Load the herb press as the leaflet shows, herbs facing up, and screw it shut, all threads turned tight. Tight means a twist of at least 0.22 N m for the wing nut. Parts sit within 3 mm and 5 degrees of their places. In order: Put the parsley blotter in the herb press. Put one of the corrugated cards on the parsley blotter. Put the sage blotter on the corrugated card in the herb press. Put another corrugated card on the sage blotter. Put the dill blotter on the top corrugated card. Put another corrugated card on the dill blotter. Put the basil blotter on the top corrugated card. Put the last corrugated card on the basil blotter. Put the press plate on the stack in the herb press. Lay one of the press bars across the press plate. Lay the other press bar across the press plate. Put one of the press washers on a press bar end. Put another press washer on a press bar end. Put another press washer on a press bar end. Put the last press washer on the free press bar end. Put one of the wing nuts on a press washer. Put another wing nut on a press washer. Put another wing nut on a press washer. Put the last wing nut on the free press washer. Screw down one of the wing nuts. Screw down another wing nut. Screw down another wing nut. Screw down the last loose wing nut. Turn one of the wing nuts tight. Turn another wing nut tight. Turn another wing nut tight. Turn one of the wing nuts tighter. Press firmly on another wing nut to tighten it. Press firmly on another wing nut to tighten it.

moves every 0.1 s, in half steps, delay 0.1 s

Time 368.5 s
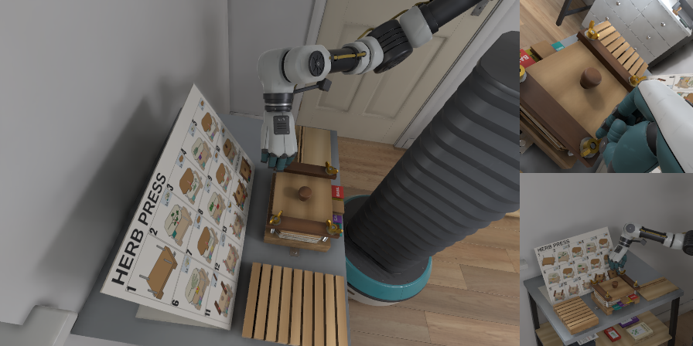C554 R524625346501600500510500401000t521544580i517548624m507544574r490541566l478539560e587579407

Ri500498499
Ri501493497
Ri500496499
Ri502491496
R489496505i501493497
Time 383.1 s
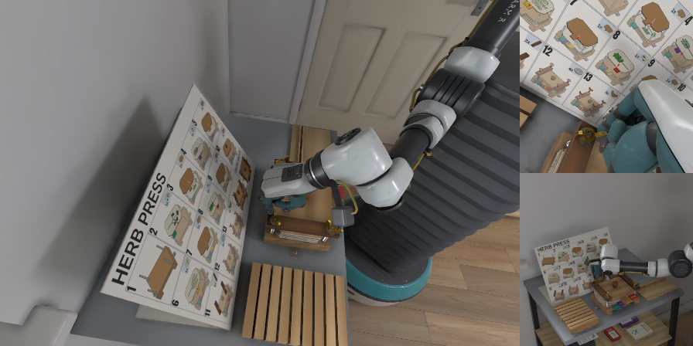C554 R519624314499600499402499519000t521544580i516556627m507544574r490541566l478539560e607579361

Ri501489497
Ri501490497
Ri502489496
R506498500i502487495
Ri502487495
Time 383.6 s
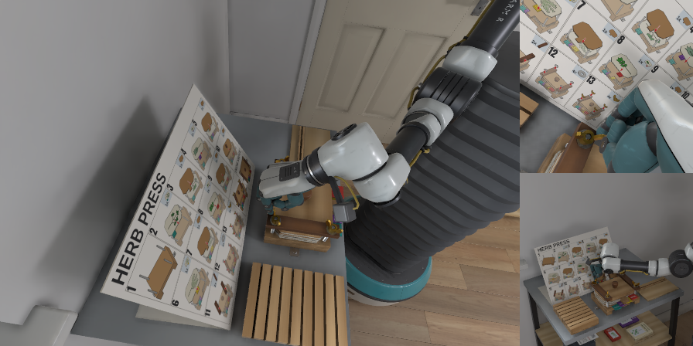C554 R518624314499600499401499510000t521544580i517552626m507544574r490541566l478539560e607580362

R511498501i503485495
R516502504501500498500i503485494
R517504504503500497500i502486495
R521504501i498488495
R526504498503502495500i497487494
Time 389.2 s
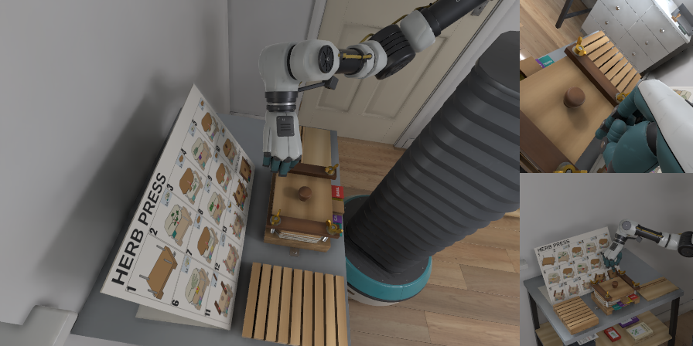C554 R524618338499600500519500402000t521544580i518548625m507544574r490541566l478539560e586578400

R508508525500434500500
R507512521502442500500
R508516517502454500500
R507518511500470500500
R506516507500484500500
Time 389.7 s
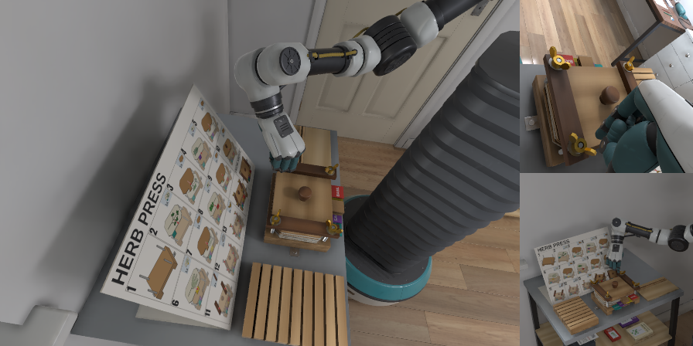C554 R525622344500600500566500425000t521544580i518548625m507544574r490541566l478539560e579570390

hold
R502500501
hold
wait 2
R502496500500502500500
R497494503500506500500
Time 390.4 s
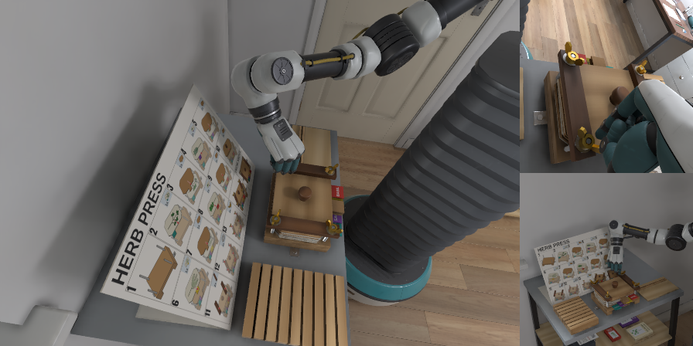C554 R525625345500600500571500429000t521544580i518548625m507544574r490541566l478539560e578569388

R493494504500514500500
R491494504500526500500
R493496504500534500500
R493496506500538500500
R496496507500538500500
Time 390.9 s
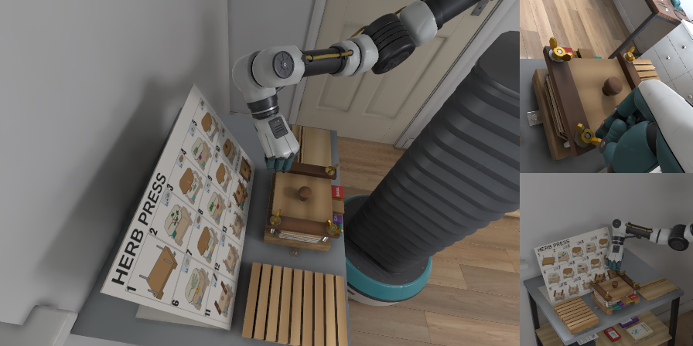C554 R522624346500600500556500417000t521544580i518548625m507544574r490541566l478539560e579570392

R496496509500538502500
R496496509500538502500
R495498512500538500500i500498499
R497498513500538500500i500497499
R496498516500538502500i500497499
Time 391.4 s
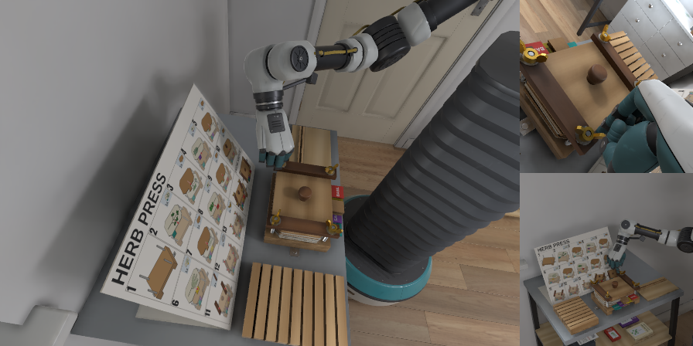C554 R521624347501600500525500403000t521544580i517553626m507544574r490541566l478539560e583575403

R498498515500538502500i500496499
R498500517500538500500i500494498
R500500516502538500500
R502500518502538501500i501491497
R504498517502538501500i501489497
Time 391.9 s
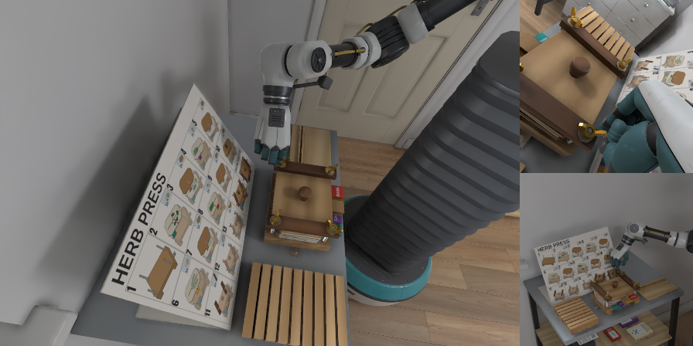C554 R521624350501600500491500400000t521544580i516557627m507544574r490541566l478539560e588579413

R506500517500538502500i502487496
R508500517500538500500
R511500518502538500500i502485495
R502496500500488500500i503483495
Ri503481494
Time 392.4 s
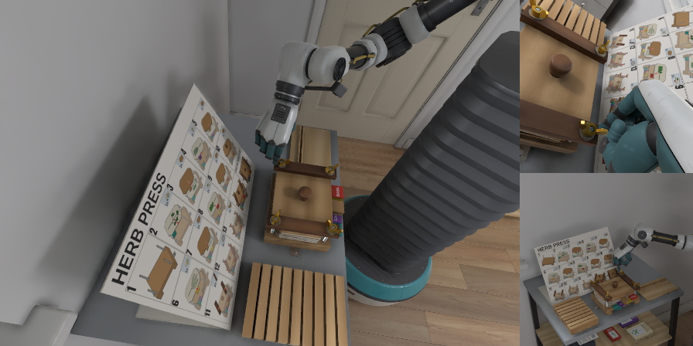C554 R522624352500600499461499408000t521544580i515559627m507544574r490541566l478539560e595582421

Ri503481494
Ri503483494
Ri503482493
Ri504481492
R506498509i503480492
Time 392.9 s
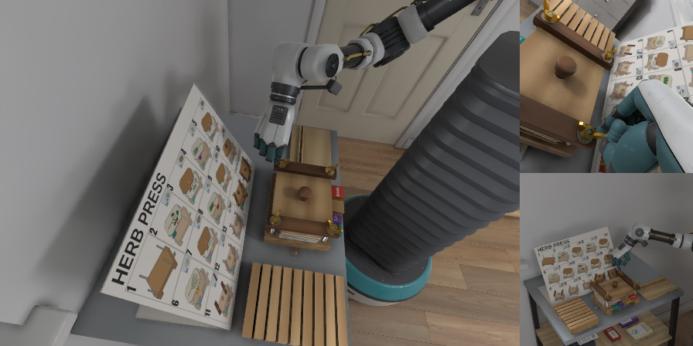C554 R521624350500600498473498404000t521544580i518552626m507544574r490541566l478539560e592581419

R505500513504498501500
R504502517506498500500i504480492
R505502519508500500500
R509502520i504479491
R512502522
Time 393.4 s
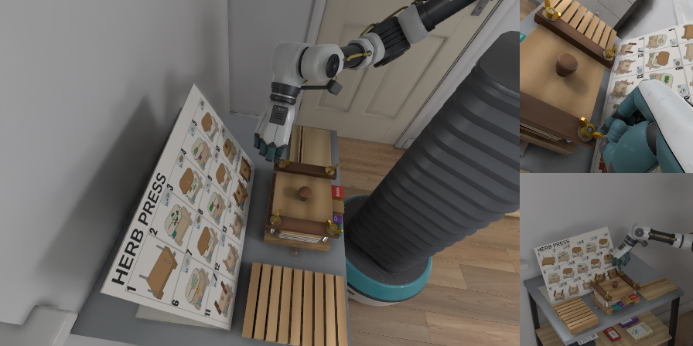C554 R521624351500600500473500404000t521544580i517551625m507544574r490541566l478539560e592581419

R514502523i504478490
R518502522504504499500
R522502521502508500500i505476490
R523504519504516499500i505475490
R524504515503524497500i505473489
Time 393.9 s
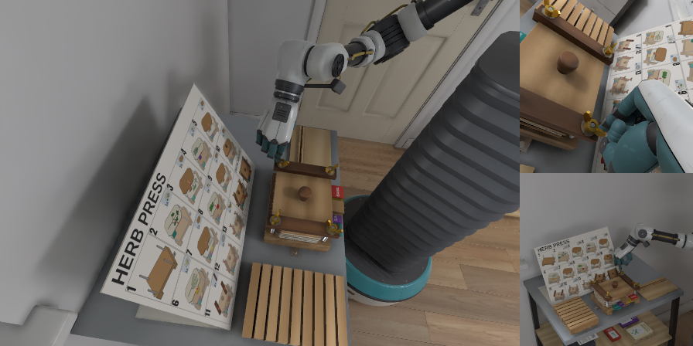C554 R522624353498600499469499405000t521544580i516557627m507544574r490541566l478539560e594581423

R524504513503520497500
hold
Ri506470488
Ri506469488
hold
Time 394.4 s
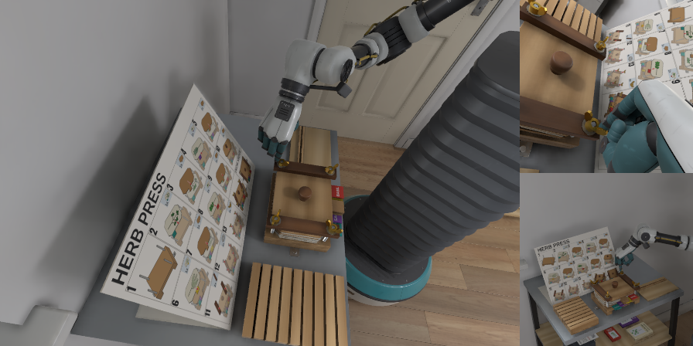C554 R523623354498600500458499409000t521544580i515559627m507544574r490541566l478539560e597583424

R504494501500500500500
hold
hold
Ri506472488
Ri506471488
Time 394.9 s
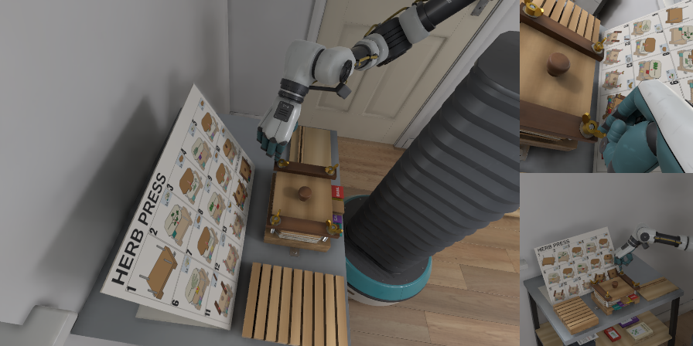C554 R522623353498600499457498410000t521544580i516555626m507544574r490541566l478539560e597583423

hold
R513496509i506470486
R514498513503498497500i506470486
R516500517
R517502518505498495500
